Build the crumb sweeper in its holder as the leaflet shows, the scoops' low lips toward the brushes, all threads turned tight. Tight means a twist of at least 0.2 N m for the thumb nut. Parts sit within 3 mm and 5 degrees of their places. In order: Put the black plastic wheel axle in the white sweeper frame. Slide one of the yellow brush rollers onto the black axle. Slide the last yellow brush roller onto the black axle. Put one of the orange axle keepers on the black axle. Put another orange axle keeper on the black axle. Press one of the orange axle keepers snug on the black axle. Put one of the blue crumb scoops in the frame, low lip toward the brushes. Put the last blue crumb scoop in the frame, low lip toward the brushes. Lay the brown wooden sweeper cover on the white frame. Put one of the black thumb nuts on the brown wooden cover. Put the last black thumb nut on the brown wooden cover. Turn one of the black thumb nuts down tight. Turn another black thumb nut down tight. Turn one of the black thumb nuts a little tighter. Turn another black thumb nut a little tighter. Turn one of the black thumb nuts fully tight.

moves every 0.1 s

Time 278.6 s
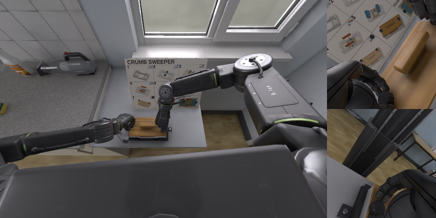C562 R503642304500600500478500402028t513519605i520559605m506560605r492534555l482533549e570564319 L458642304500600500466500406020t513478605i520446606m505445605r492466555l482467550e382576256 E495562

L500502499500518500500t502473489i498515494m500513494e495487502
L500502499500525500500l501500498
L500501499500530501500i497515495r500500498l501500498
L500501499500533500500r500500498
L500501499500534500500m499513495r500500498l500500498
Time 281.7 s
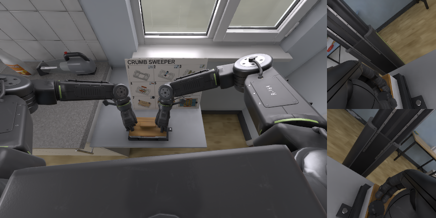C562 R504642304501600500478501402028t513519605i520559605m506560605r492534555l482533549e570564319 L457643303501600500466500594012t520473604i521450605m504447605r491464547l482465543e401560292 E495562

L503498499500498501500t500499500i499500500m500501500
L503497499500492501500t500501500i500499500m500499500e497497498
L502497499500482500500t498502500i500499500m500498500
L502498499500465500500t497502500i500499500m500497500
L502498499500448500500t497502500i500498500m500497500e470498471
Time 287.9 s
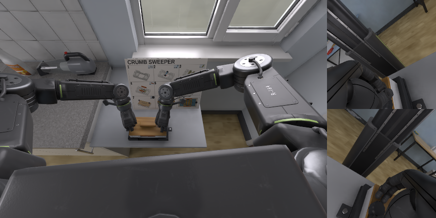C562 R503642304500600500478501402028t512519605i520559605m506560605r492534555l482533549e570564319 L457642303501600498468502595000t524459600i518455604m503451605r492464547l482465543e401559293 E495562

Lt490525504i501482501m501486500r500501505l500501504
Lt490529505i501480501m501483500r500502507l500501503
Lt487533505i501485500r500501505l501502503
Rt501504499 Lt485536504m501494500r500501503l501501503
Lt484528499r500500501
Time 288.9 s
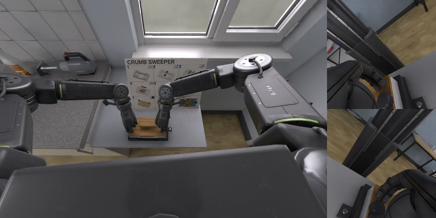C562 R503642304500600500478501402027t513520604i520559605m506560605r492534555l482533549e570564319 L457642303501600498468502595042t512489604i520434605m506434605r492466556l482467550e401559293 E495562

hold
hold
L501499499
L502499500502500501500
L503498502
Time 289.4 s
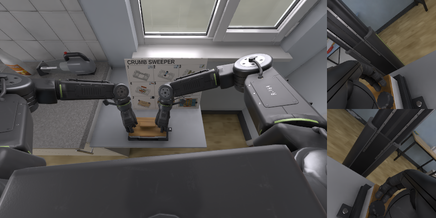C562 R503642304500600500478500402028t512519604i520559605m506560605r492534555l482533549e570564319 L457642303500600499467501595041t512488604i520434605m506434605r492466556l482467550e401559292 E495562

L503496502502500501500
L503495502
L502495501502500500500
L501496501
hold
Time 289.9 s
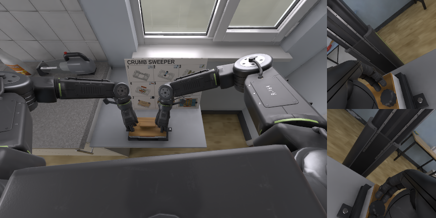C562 R503642304500600500478500402028t512519604i520559605m506560605r492534555l482533549e570564319 L458641304500600502467498595041t512488604i520434605m506434605r492466556l482467550e401558293 E495562

hold
hold
R501499499500501500500t500501500i500499500m500499500
R501500499500502500500t500504500i500496500m500495500
R500500499500503500500
R500500499500505500500t500504500i500496500m500495500
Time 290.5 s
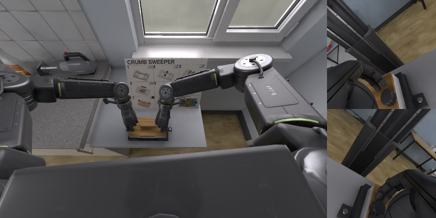C562 R503642304501600500476500403022t512521604i520556605m506556605r492534555l482533549e570564319 L458641305500600502467498595041t512488604i520434605m506434605r492466556l482467550e401558293 E495562

R499501499500509500500t500499500i500496500m500495500
R499502499500515500500i500496500m499500500
R500502499500522501500i500495500m500501500
R500501500500529501500t501507499i500499500m500497499e521499494
R501500500500533501500t502517496i499495498m500492497r500500498l500500499 L501500499
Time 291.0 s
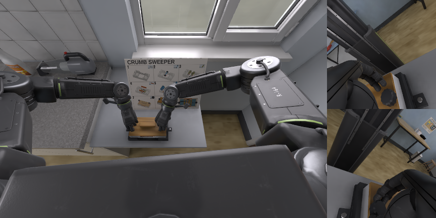C562 R503643304500600500450500413020t512521604i520552605m506555605r492534555l482533549e575564317 L458641305500600502467498595041t512488604i520434605m506434605r492466556l482467550e401558293 E495562

R501500500500535500500i499495498m500491497l500500498
R500500499500535500500t502516495i498492497m499491496r500500497
R500500499500536500500t502518495i498491497m499489496l501500498e518490495
R501500499500536500500t502520493i498490496m499488495r500500498l501500498
R501500499500536501500t502522492i498489496m500488495r500500498
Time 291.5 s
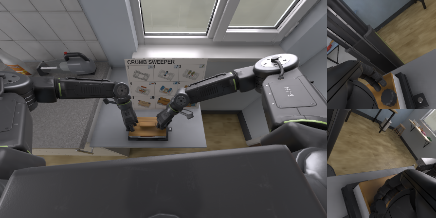C562 R503643304501600500414501448017t512524604i520552605m505555605r492534552l483533547e584561316 L458641305500600502467498595041t512488604i520434605m506434605r492466556l482467550e401558293 E495562

R501500499500535501500t502523491i498488495m500486494r500500498l500500498e516497493
R501499498500534501500r500500498l500500498e521511487
R501499498500532501500r500500498
R500499499500532500500i498489496r500500498l500501498 L501499499
R500500499500533500500
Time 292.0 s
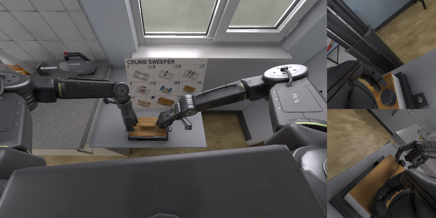C562 R503643304500600499400500493017t511524604i520552604m505555605r492534549l482534544e592565310 L458641304500600502467498595041t512488604i520434605m506434605r492466556l482467550e401558293 E495562

R500500500501535500500
R501499500501536500500t505523491r500501499l500501499
R501499500501536500500
R501499500501536500500
R501499501501537500500t507523491r500501499
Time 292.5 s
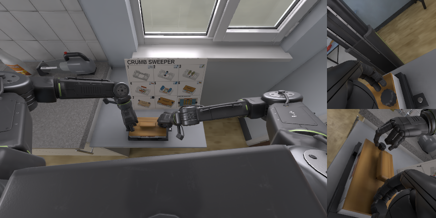C562 R503643304500600499409500541017t509524603i520552605m505555605r492535548l482535543e598580299 L458641305500600502467498595041t512488604i520434605m506434605r492466556l482467550e401558293 E495562

R501499501501537500500
R502499500501537500500e489528486
R502499500501537499500e485524492
R502499500501535499500t509523492m499484493r499501500
R502499500501525499500
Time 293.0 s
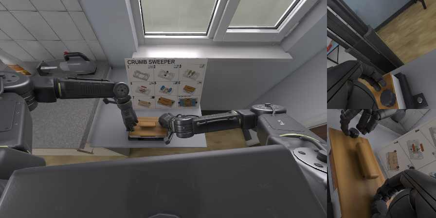C562 R503642304499600499440500580017t508524603i521552605m506555605r492536547l482535543e594591294 L458641305500600502467498595041t512488604i520434605m506434605r492466556l482467550e401558293 E495562

hold
R502499499501506500500t512523491i497488495
hold
hold
hold
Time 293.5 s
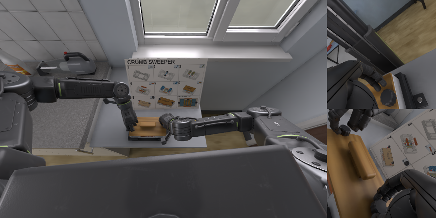C562 R503643304499600500446499584017t511524604i520552605m505555605r491536547l482535543e592594292 L458641305500600502467498595041t512488604i520434605m506434605r492466556l482467550e401558293 E495562

R501499499500505499500e495499505
R498498497499509500500e485483527
R487496490497510503500e461452562
R495499494499511501500e438412586
R506501502500509498500t504521492i499492497m499484492e440411572
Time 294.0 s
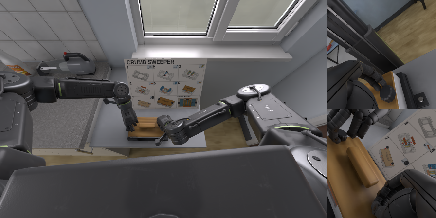C562 R498642302495600499455499589000t519538599i518546602m505550604r491536547l482535543e581583307 L458641305500600502467498595041t512488604i520434605m506434605r492466556l482467550e401558293 E495562

R516502508502507495500t497511495i500495499m500488495e461433543
Rt497510496m499489496e485467517
Ri499492498
Rt496511495i498491497m499488495
R508501500499501499500i498490497
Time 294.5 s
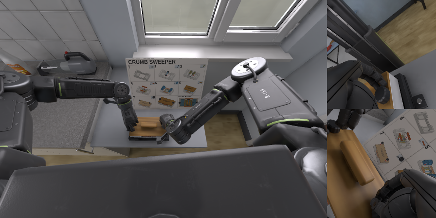C562 R503642304499600501459499591000t523541599i519547604m506551605r491536547l482535543e572566318 L459641305500600502468499595041t513488604i520434605m506434605r492466556l482467550e402558293 E495562

Rm500486494
Rt493510496i499490496m498486494
R502500499500500500500i499489496m497486494 Li500501500
Ri498489496m497486494
Rt493511495m498486494
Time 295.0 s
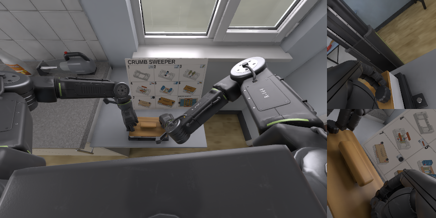C562 R502642304499600501460499591000t523541600i520546605m506549605r491536547l482535543e571566318 L458641305500600502467499595041t514487604i520434605m506434605r492466556l482467550e402558293 E495562

Ri497488495m499486493 Lt498499500
Rt493512494m498486493 Li499501500
R502499499500500500500 Lt497499500
Rm498486493
Rt494511494 Lt496499501i500500501
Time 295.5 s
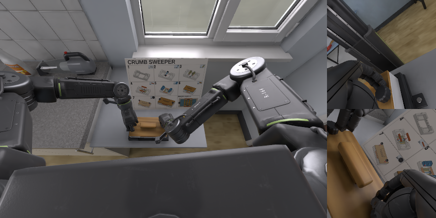C562 R502642305499600501459499591000t522542600i520546605m506546605r491536547l482535543e571566318 L458641304500600502467498595040t514487604i519435605m506434605r492466556l482467550e402558293 E495562

R503500498
Ri497489495 Li500499500
Rt493510493m496488494 Lt495500499
R502499499500500500500i498489496 Lt495500499i500500499
R502499499 Lt494500499
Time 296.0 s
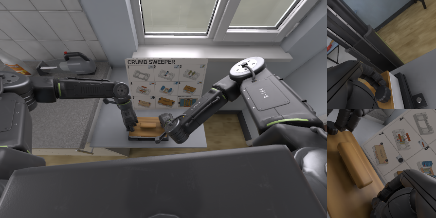C562 R501642305500600501460498591000t521542599i517546605m502545604r491536547l482535543e571566318 L458641304500600502467498594040t514487605i519435605m506434605r492466556l482467550e402558293 E495562

Rt495509494
Ri499490496
Rt496508494
R503500497t496507494
Rt495499498i499497499m503496497r500500501l500500501 Lt494500499
Rt493483503i501511502m504510500r501498503l501498505
Rt493473505i502519503m502517502r500498507l501498504
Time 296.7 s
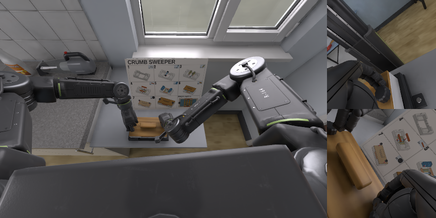C562 R501642305500600502460498591000t520541596i517548605m504545604r491535548l482535544e571566318 L458641304500600502467498594040t513487604i519435605m506434605r492466556l482467550e402558292 E495562

Rt492471506i502519502m500520502l501498506
Rt491468507i501511500m501513501
Rt489465507i501503499m501505500r500500502l500500502
Rt488464507l500500501 Lt494500500
R506504496t485467505i501499499r500500501 L503499499500500501500
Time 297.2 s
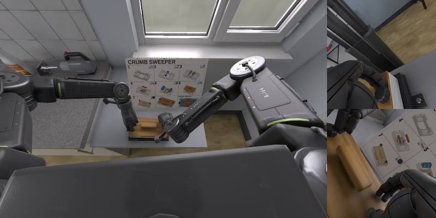C562 R502641305500600501460499592037t516515603i520565607m505563605r491534555l482533549e571566318 L458641304500600502467498594041t513487604i519435605m506434605r492466556l482467550e402558293 E495562

R507503497t490486500i500499499
R507503497498500500500t501507501i500498499
R507503497t505514501i500498499
R506501498i500497499 Lt493498499
R506499499499500499500t503508500 Lt498499499
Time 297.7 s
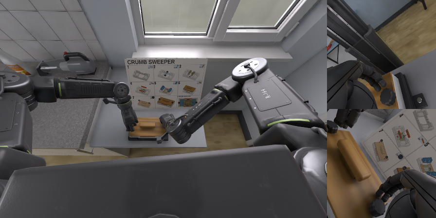C562 R503642304500600500460500592038t511512605i520563605m505563605r491534555l482533550e572567318 L458641305499600501467498594040t508487604i519435605m506434605r492466556l482467550e401558293 E495562

R505498499 Lt504500500
R503498499500497499500t501502500
R501499499500493500500i500501500e502492501
R500500499500481500500 Lt502500500
R501500499500468500500e522483497
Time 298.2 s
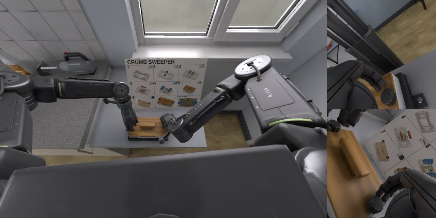C562 R504642304501600499453501588034t512516604i520563605m505563605r491534555l482533550e574564318 L458641305499600501467498594040t512487604i519435605m506434605r492466556l482467550e401558293 E495562

R501500499500453500500e538484491
R502499499499442500500e543486486
R502499499500435500500e534480490
R500498500500434501500e508466502
R499498500500445502500i500499500
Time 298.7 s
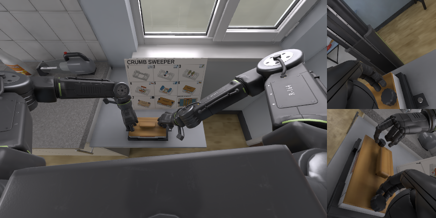C562 R504643304503600500404503529035t512516604i520564605m505563605r491534555l482533550e585556315 L458641305499600501467498594040t513487604i519435605m506434605r492466556l482467550e401558293 E495562

R498497500499457502500
R499498500499467502500
R501498500499471501500
R501499500500477500500e470476508
hold
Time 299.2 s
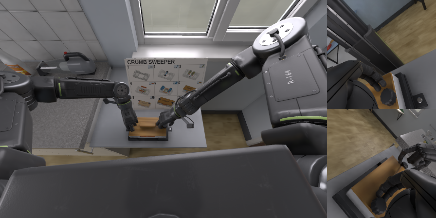C562 R504642304501600500402501478034t512516604i520562605m505563605r491534555l482533550e573541320 L458641305499600501467498594040t513487604i519435605m506434605r492466556l482467550e401558293 E495562

R500499500500494500500e495498501
hold
Re510507498
Re516514496
R500500498e526525492
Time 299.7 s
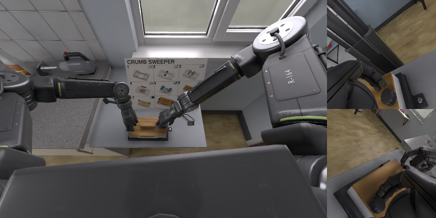C562 R504642305501600500404501473034t512516604i520562605m505563605r491534555l482533550e575543320 L458641305499600501467498594040t513487604i519435605m506434605r492466556l482467550e401558293 E495562

Re532533488
Re535542483
Re536547478
R502500498500495500500e529545478
R502501499501478499500e511532488
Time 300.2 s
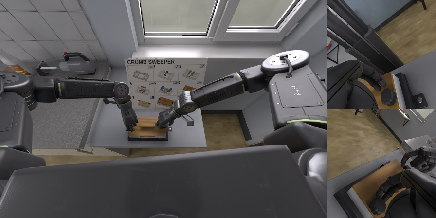C562 R504642304501600500404501472034t512516604i520562605m505563605r491534555l482533550e588559313 L458641305499600502467498594040t513487604i519435605m506434605r492466556l482467550e401558293 E495562

R501500499500462500500
R499499499500464501500
R498498498499477502500
hold
hold
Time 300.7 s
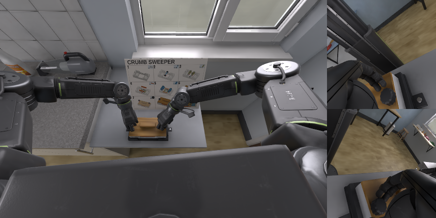C562 R504642304500600500421500439034t512516604i520562605m505563605r491534555l482533550e586564313 L458641304499600501467498594040t513487604i519435605m506434605r492466556l482467550e401558293 E495562

hold
hold
R498500499t500505500i500496500m500495500
R496500499
Rt500505500i500496500m500495500
